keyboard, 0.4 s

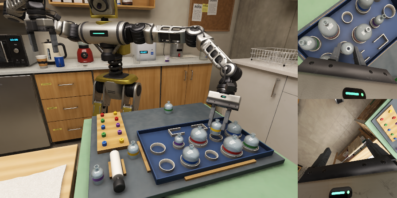R -459 78 757, 0 100 0, 94 0 -33, 110. L 254 326 529, -28 86 -42, -83 0 56, 37. Base. Camera 1207, 0 38 92, 100 0 0

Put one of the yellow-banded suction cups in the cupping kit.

L> d3 f3 s3 x8
